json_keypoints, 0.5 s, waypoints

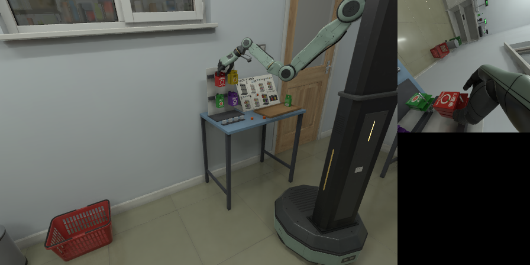R 606 500 377, 60 15 -79, -23 97 1, 38, tips 19 17 149, 19 97 150, 8 53 89, -14 48 80. Base. Camera -875 985 622, 89 -16 -43, -21 -98 -8
{"arm": {"points": [534.8, 482.3, 472.0, 613.0, 471.4, 377.0, 599.5, 528.3, 377.3], "thumb": [19.4, 17.5, 149.1], "index": [19.2, 97.3, 150.2], "middle": [8.1, 52.8, 89.1], "ring": [-13.6, 48.1, 79.6]}, "base": [0.0, 0.0, 0.000]}

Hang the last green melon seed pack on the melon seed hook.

{"arm": {"points": [505.5, 408.5, 481.3, 571.7, 391.4, 381.4, 578.1, 422.2, 385.3], "thumb": [19.3, 36.4, 149.1], "index": [20.4, 76.5, 150.3], "middle": [8.1, 52.9, 89.3], "ring": [-13.6, 48.2, 79.2]}}
